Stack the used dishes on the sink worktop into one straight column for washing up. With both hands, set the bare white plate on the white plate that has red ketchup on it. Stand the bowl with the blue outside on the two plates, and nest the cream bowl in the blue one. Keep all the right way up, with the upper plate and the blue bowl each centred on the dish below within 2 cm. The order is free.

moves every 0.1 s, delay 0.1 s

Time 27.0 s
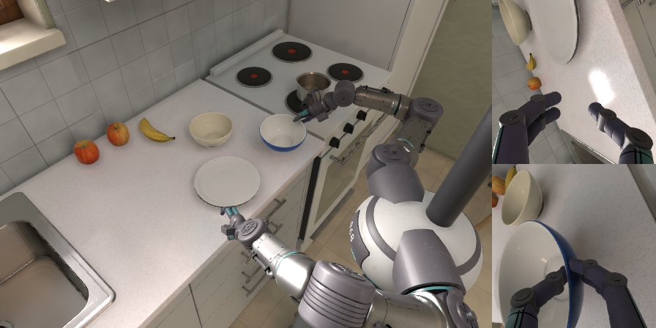C547 R538677466428568512562555556001t500493595i508500595m492511597e619651437 L487672368457560568502575434023t500518596i508484596m492484596e528619294

R470500480498495500500
R462500476498494500500
R458499472498493500500
R456499471498492500500
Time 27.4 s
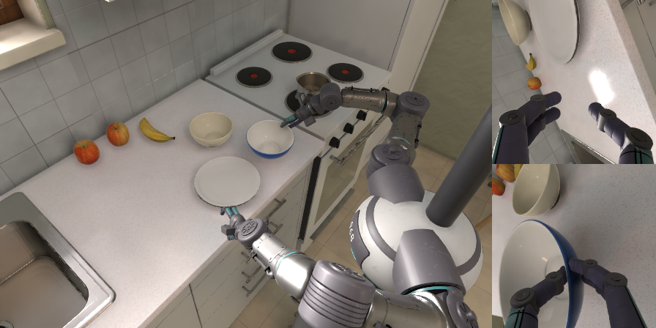C547 R524677457427569504557556560001t500493595i508500595m492511597e608650444 L487672368457560568502575434023t500518596i508484596m492484596e528619294

R456500471498492500500
R457500471498492500500i500487492m500472482
R457500470498492499500
R457500470498492499500
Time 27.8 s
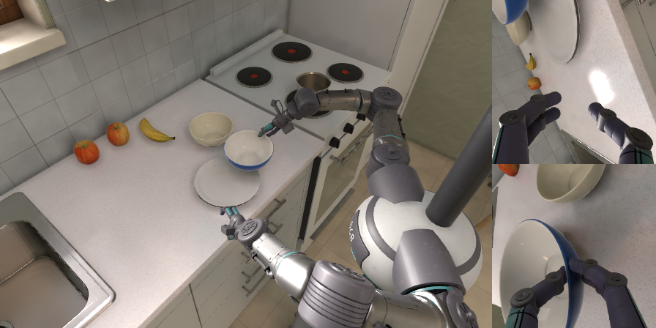C547 R506676446428569494550557565001t500493595i508500595m492511597e590650449 L487672368457560568502575434023t500518596i508484596m492484596e528619294

R461501473498493500500
R468503478498494500500
R478506483498496500500
R487511489
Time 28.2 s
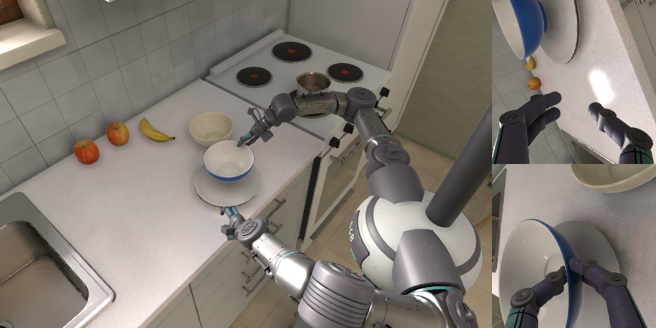C547 R493678437429569487544558568001t500493595i508500595m492511597e576651449 L487672368457560568502575434023t500518596i508484596m492484596e528619294

R494514494499499500500
R498516497
R499513497
R500508497
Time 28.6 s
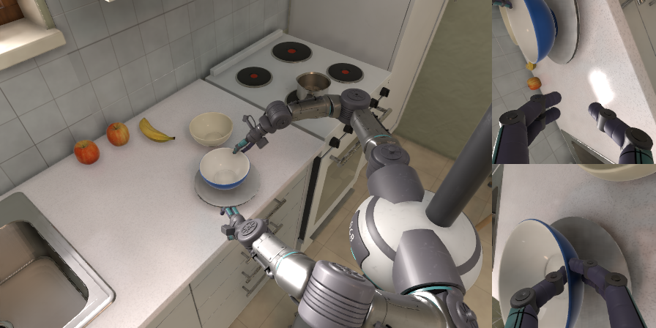C547 R491683436429569486544559568001t500493595i508500595m492511597e574652449 L487672368457560568502575434023t500518596i508484596m492484596e528619294

R500504497i500488493m500472481
hold
hold
hold
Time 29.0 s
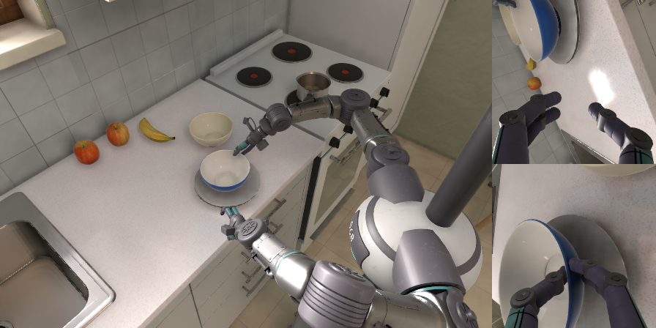C547 R492684436429569486544559568001t500493595i508501595m492511597e575652449 L487672368457560568502575434023t500518596i508484596m492484596e528619294

hold
hold
R500501496
hold
hold
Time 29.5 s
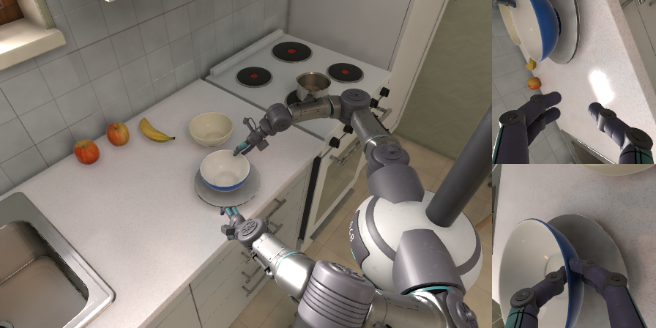C547 R492684436429569486544559568001t500493595i508501595m492511597e575652449 L487672368457560568502575434023t500518596i508484596m492484596e528619294

hold
R499501497500500499500t500514492i500494497m500484492
Rt500501500i500499500m500499500
R500501496t500499500i500501500m500501500
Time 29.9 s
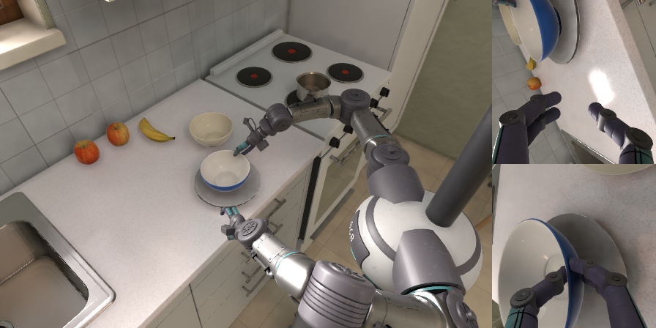C547 R492684436430570486544558568002t500493595i508501595m492511597e574652449 L487672368457560568502575434023t500518596i508484596m492484596e528619294

Rm500501500
Rt500500499i500500499m500502500
Rt500499499i500501499
R499501498t500495500i500505500m500505500
R499500499t500491500i500514501m500507500
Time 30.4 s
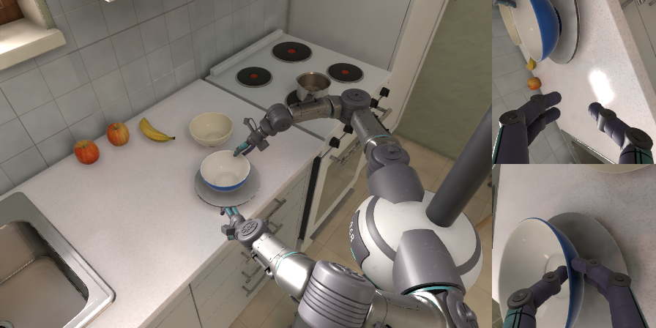C547 R492684436430570486544559568008t500490595i508504595m492514597e575652449 L487672368457560568502575434023t500518596i508484596m492484596e528619294

R501494503t500493501m500505500
R503486507i500509501m500502499
R505480511m500499500
R506479513500500500500t500499500m500499500
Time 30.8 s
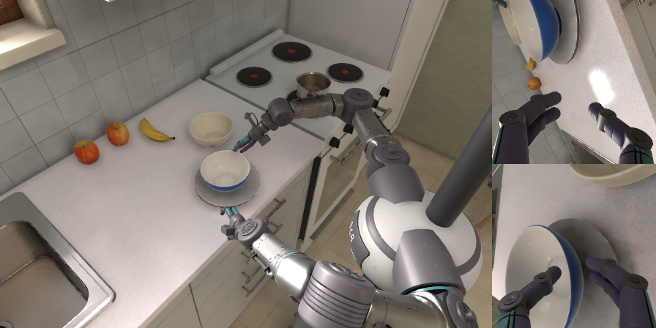C547 R494679440430570486544558568022t500483596i508516596m492518597e577652449 L487672368457560568502575434023t500518596i508484596m492484596e528619294

R503486512500503501500m500499500
R499494511501507501500
R495500520501512502500
R492503531501516503500
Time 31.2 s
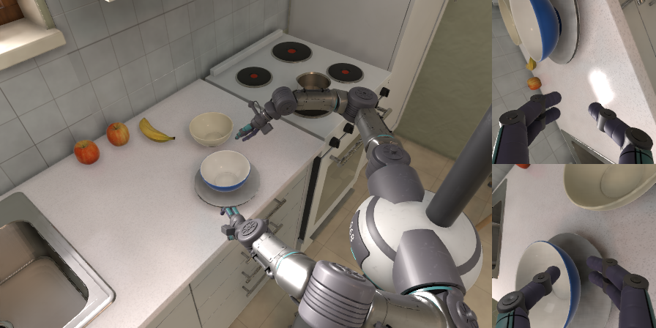C547 R494674447427568493549559564023t500483596i508516596m492517597e578651449 L487672367457560568502575434023t500518596i508484596m492484596e528619294

R490505541502519503500
R489505547502519503500
R488505549502519503500
R488504549502518503500
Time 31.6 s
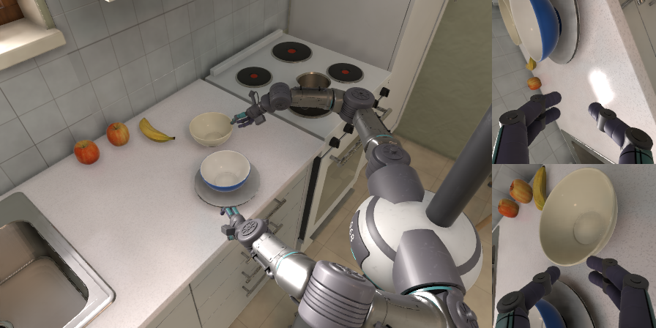C547 R490676468425564515562561550023t500483596i508516596m492517597e575651449 L487672368457560568502575434023t500518596i508484596m492484596e528619294

R489504543501516502500
R492504535501512502500
R495503521501506501500
R497502509
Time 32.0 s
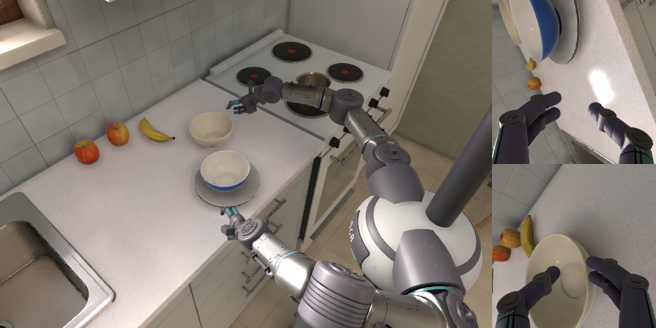C547 R487677484427562529568562539023t500483596i508516596m492517597e568652448 L487672368457560568502575434023t500518596i508484596m492484596e528619294

R498501501
hold
hold
hold
R499503495500501500500
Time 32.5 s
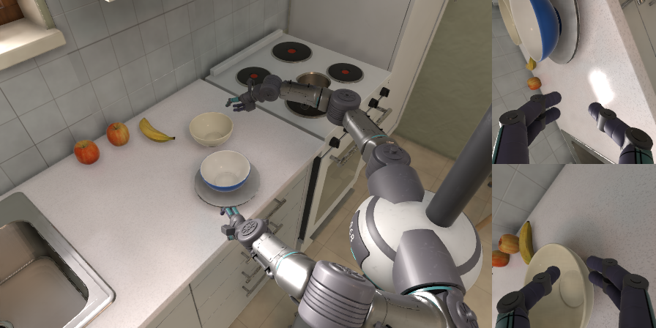C547 R486677485427562529568562539023t500483596i508516596m492517597e567652448 L487672368457560568502575434023t500518596i508484596m492484596e528619294

R498506494
R496513492
R494519491
R493522490
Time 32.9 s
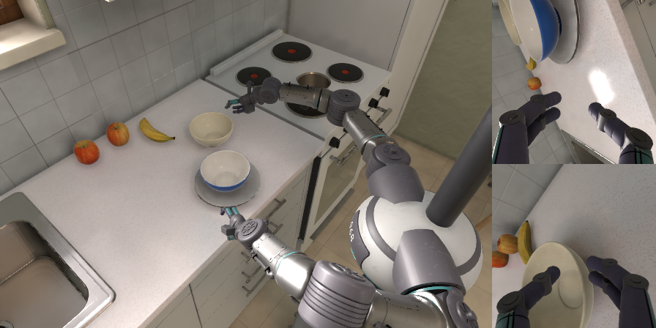C547 R485681484427561530568562539023t500483596i508516596m492517597e566653447 L487672368457560568502575434023t500518596i508484596m492484596e528619294

R494521490
R496516491
R498509493
R499504495
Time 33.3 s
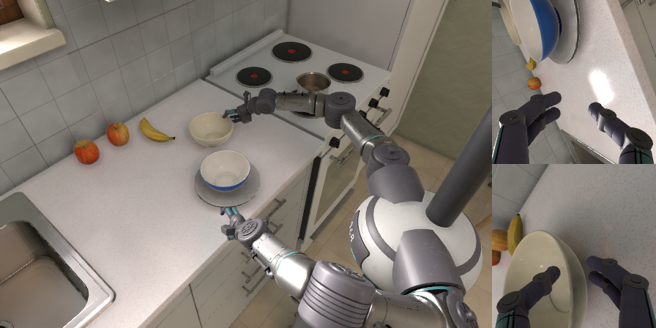C547 R483688482427561530568562539023t500483596i508516596m492517597e564654447 L487672368457560568502575434023t500518596i508484596m492484596e528619294

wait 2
R500501495
Rt500502500i500499501m500498500
Rt500505500i500496501m500495500
Ri500496500m500495500
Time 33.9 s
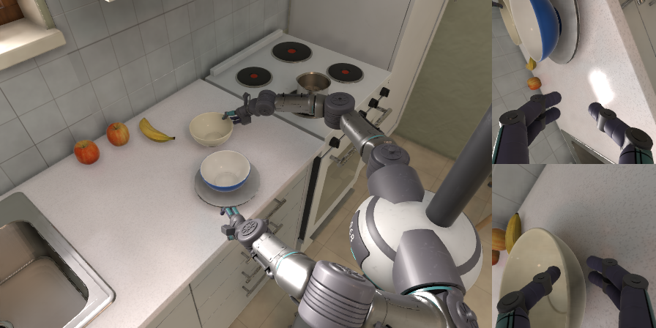C547 R483688482427561530568562539020t500484596i508515597m492516597e564654447 L487672368457560568502575434023t500518596i508484596m492484596e528619294

Rt500505500i500494500m500495500
Rt500505500i500494500m500494500
Rt500505500i500495500m500494500
Rt500503500i500494500m500498500
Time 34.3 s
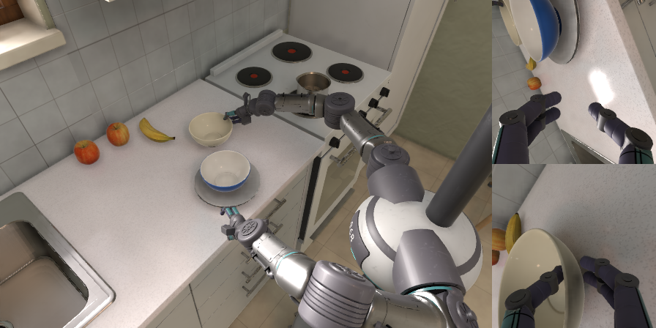C547 R483688482427561530568562539010t500489596i508509597m492512598e564654447 L487672368457560568502575434023t500518596i508484596m492484596e528619294

Rt500500499i500494500m500499499
Ri500494500
Rt500507497i500496498m500493497
Rt500519491i500489493m500484493
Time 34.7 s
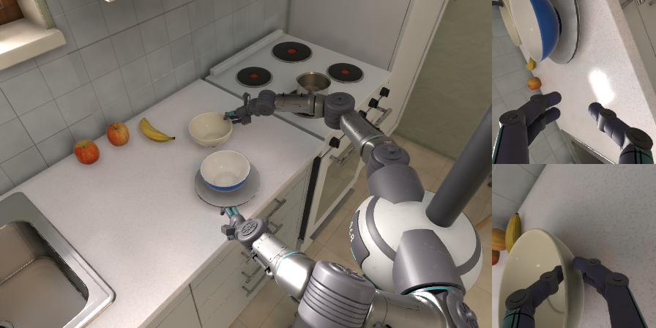C547 R483688482427561530568562539007t500489596i508503597m492512597e564654447 L487672368457560568502575434023t500518596i508484596m492484596e528619294

Rt500527483i500483488m500477488
Rt500527480i500483488m500474486
R500496495
R500489494t500525481
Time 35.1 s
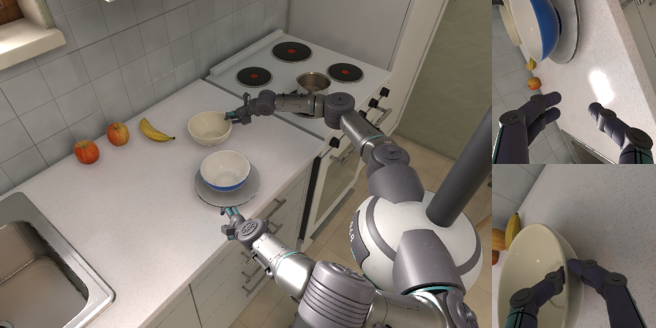C547 R483688482427562530568562539001t500493595i508500594m492511597e564654447 L487672368457560568502575434023t500518596i508484596m492484596e528619294

R500476494m500474485
R500467493i500485489
R501471493e507498503
R501482494
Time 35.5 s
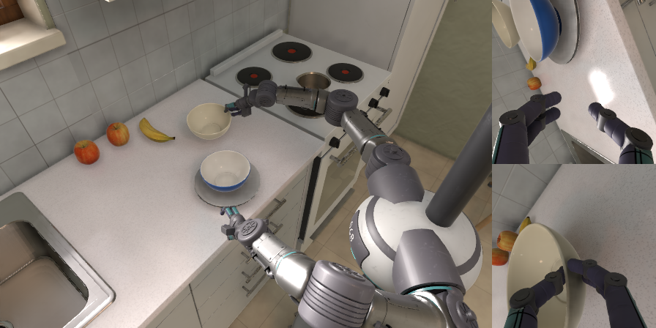C547 R483676481427562530568562539002t500493595i508500594m492511597e565652447 L487672367457560568502575434023t500518596i508484596m492484596e528619294

R500492496
hold
hold
R499501496499500501500
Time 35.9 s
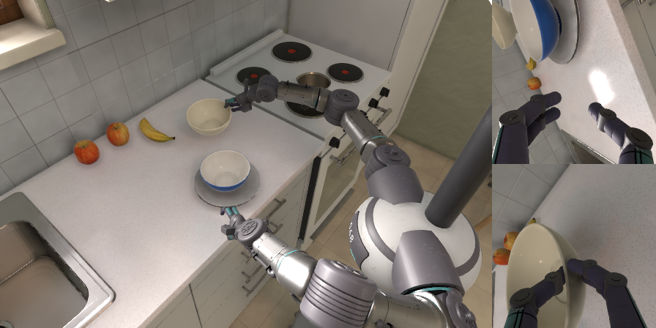C547 R483674481427562530568562539002t500493595i508500594m492511597e565651447 L487672368457560568502575434023t500518596i508484596m492484596e529619295

hold
R500499496
R501489495
R501479491499498501500
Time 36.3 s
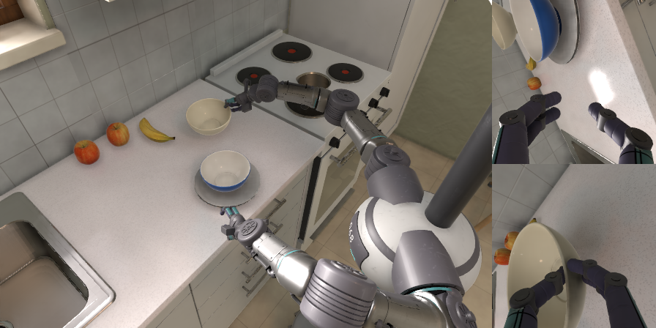C547 R484672480427561530568562539002t500493595i508500594m492511597e566651447 L487672368457560568502575434023t500518596i508484596m492484596e529619295

R502475482498494500500
R505476473498490500500
R506485465498486500500
R507495460497484500500
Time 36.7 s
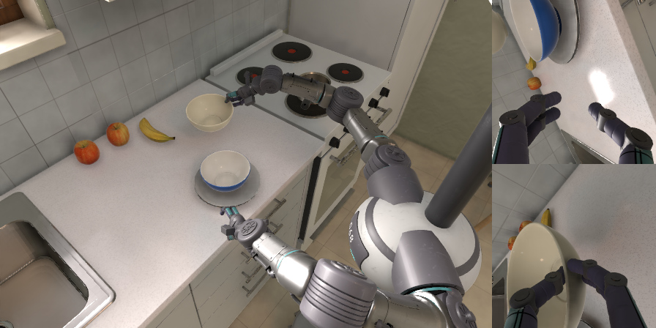C547 R486663471424562519563563546002t500493595i508500594m492511597e569649448 L487672368457560568502575434023t500518596i508484596m492484596e529619295

R507501457496484499500
R506502456496484499500
R505502456496483499500i500485490m500473483
R505502456496483500500
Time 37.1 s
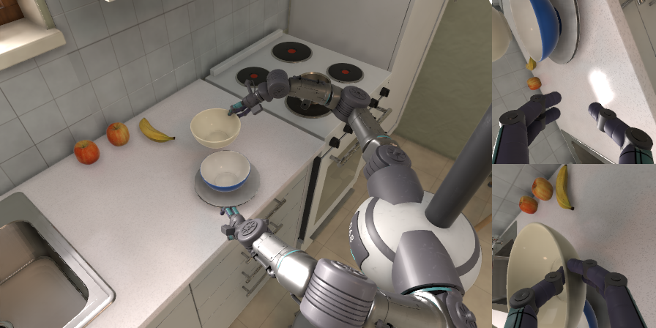C547 R489663453423564497551565557002t500493595i508500594m492511597e573650449 L487672368457560568502575434023t500518596i508484596m492484596e529619295

R505502458497485500500
R504502463497487499500
R502507472497490499500
R500513482498494500500
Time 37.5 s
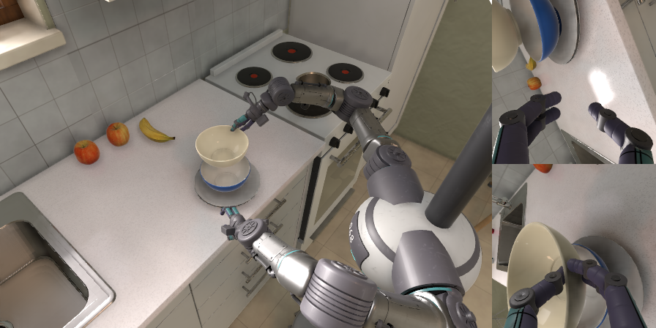C547 R491665438426564480540566563002t500493595i508500594m492511597e574650449 L487672368457560568502575434023t500518596i508484596m492484596e529619295

R500520491499497500500
R499524495
R499524497
R499522498
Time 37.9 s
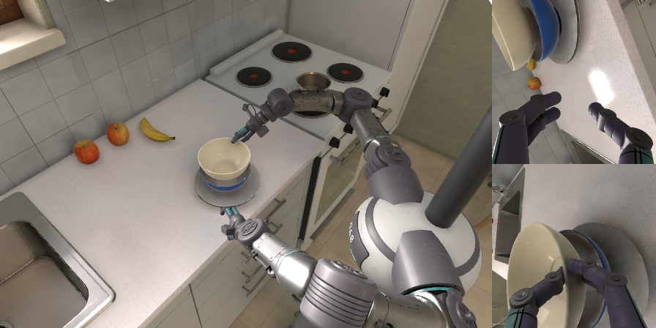C547 R491674436426564478539567564002t500493595i508500594m492511597e575652449 L487672368457560568502575434023t500518596i508484596m492484596e529619295

R499515498
R499508497
R499503497
hold
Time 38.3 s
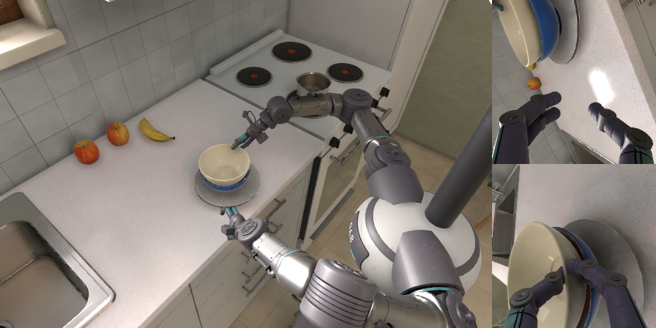C547 R491678436426564478538567564002t500493595i508500594m492511597e575652449 L487672368457560568502575434023t500518596i508484596m492484596e529619295

hold
hold
hold
hold
hold
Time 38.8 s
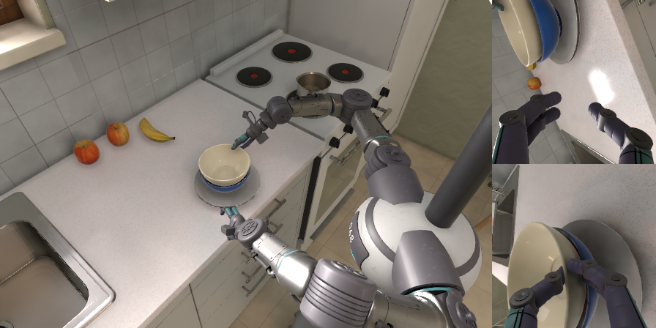C547 R491678436426564478539567564002t500493595i508500594m492511597e575652449 L487672368457560568502575434023t500518596i508484596m492484596e529619295

R500501497500500499500t500515491i500492495m500483492
Rt500502500i500499500m500498500
R500501497t500499500i500501500m500501500
hold
Rt500500499i500501500m500502500
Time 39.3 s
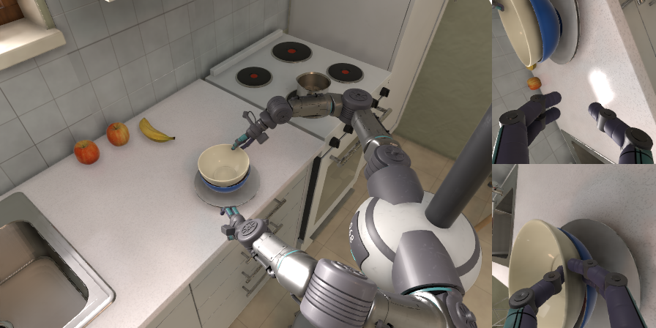C547 R491678436427564478539566564005t500490596i508501595m492512597e576652449 L487672368457560568502575434023t500518596i508484596m492484596e529619295

Rt500500499i500501500
R499501497500500500500t500496500i500504500m500504500
R500499499t500491500i500513501m500506500
R502492504t500488500i500517501m500509499
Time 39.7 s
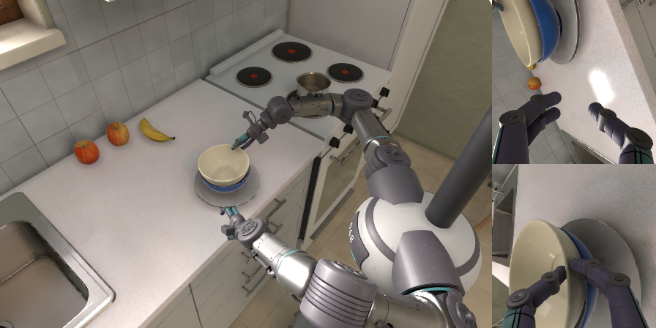C547 R491678436426564478539567564008t500489596i508503595m492514597e576652449 L487672368457560568502575434023t500518596i508484596m492484596e529619295

R503484510t500487500i500518501m500511499
R505478516t500488500i500516501m500511499
R508476521t500492500
R510478530t500496500m500503500
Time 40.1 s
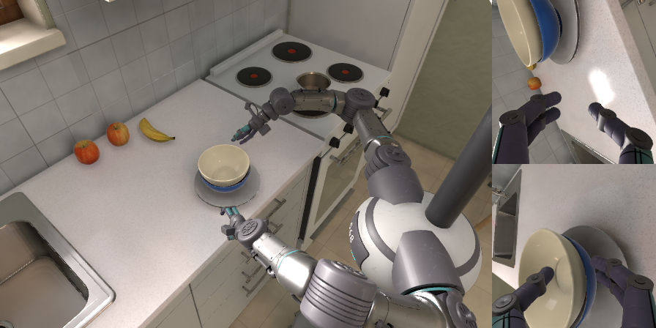C547 R493670443426564478539567564039t500474596i508523596m492526597e578652449 L487672368457560568502575434023t500518596i508484596m492484596e529619295

R511481537i500503500
R512483541
R512484539
R509489528
